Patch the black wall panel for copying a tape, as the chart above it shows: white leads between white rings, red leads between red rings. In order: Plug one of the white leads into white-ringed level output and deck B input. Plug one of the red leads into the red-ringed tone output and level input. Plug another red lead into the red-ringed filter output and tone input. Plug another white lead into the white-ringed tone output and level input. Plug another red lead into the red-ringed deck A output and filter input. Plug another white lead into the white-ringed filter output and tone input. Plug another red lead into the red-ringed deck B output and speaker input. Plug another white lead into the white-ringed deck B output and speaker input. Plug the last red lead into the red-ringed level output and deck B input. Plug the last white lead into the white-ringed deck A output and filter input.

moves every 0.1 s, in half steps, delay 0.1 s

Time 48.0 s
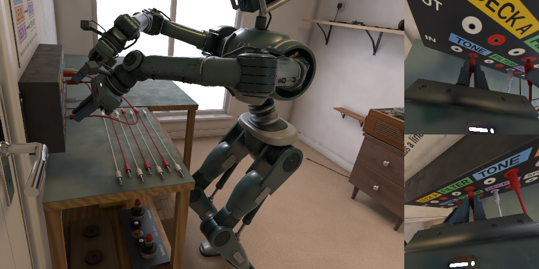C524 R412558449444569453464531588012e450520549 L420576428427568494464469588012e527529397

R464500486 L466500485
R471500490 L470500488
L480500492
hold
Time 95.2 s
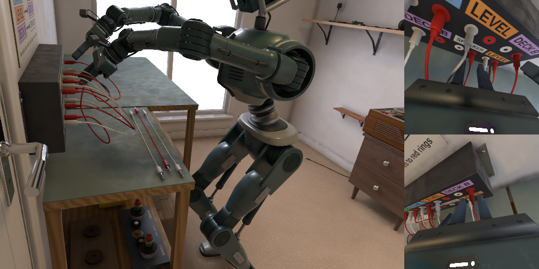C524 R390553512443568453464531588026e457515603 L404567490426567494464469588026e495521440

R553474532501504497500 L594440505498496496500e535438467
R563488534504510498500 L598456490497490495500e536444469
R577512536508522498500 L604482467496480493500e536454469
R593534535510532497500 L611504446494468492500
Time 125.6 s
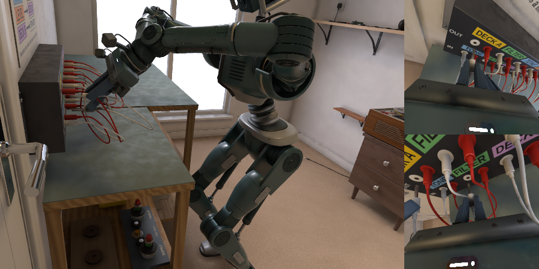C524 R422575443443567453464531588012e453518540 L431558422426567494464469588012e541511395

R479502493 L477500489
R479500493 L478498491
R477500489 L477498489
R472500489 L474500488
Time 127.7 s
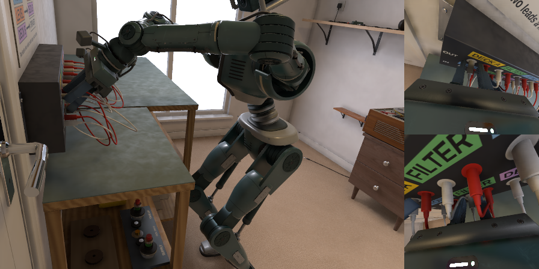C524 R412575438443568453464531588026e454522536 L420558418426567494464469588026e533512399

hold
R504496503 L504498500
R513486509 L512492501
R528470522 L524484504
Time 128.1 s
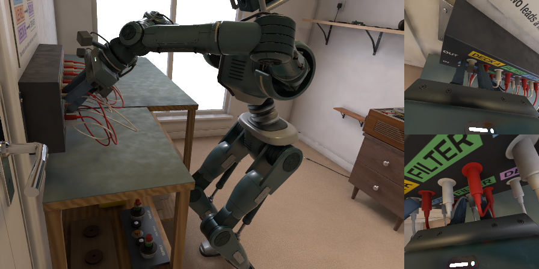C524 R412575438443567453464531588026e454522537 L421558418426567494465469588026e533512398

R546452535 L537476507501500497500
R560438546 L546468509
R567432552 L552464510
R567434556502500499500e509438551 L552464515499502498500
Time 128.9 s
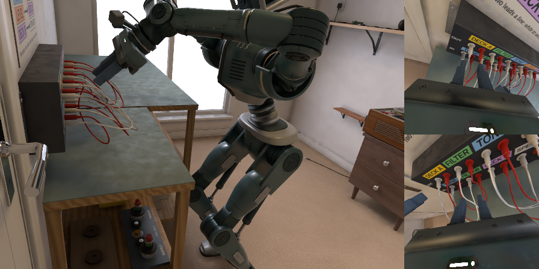C524 R433553458443568454464529589026e455502556 L438546423428569493464471589026e546507395

R487458602517500507500 L523474565483500493500
R482460604519500506500 L523476569481500494500
R480460605520500508500 L521474570481500494500
R480462605520502508500 L520474568481500494500
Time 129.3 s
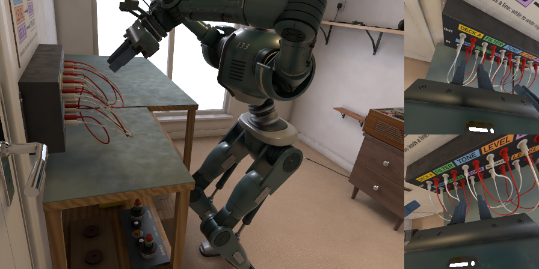C524 R431544478439570462462517591026e458496573 L443541436431570485463483592026e544498401

R480464601519502506500 L519476566481500494500
R484468586516500506500 L517480558484500494500
R489476563513500505500 L511484541489500496500
R492486537e513494527 L507490523495500498500
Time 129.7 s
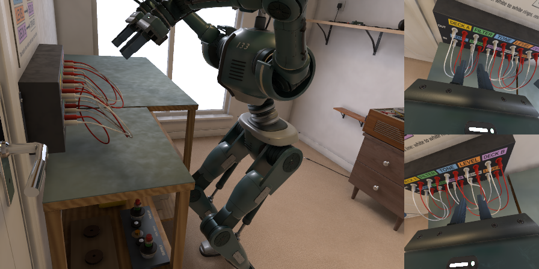C524 R428536498436571470462504592026e461495589 L447536449434571475463497593026e538489411

R496496515
L501500502
hold
hold
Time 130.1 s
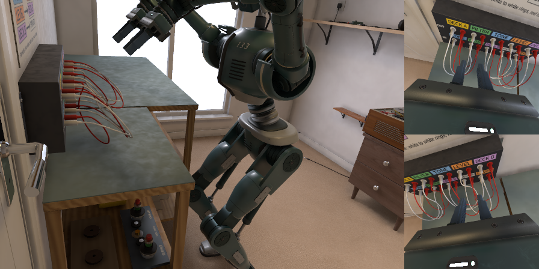C524 R427535503435571473462501592026e463494593 L448535452434570474463500593026e537487413

hold
hold
hold
hold
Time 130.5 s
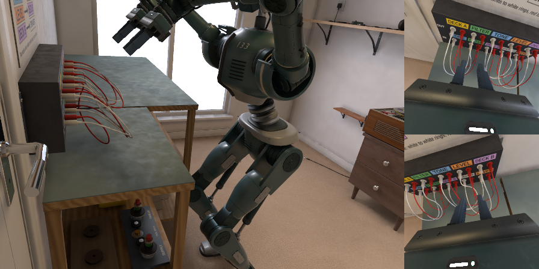C524 R427535503435571473462501593026e463494593 L448535452434570474463500593026e537487413

hold
hold
hold
hold
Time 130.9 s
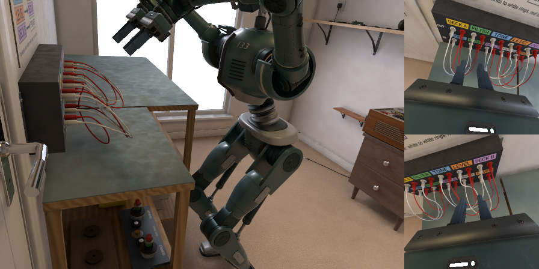C524 R427535503435571473462501593026e463494593 L448535452434570474463500593026e537487413

done
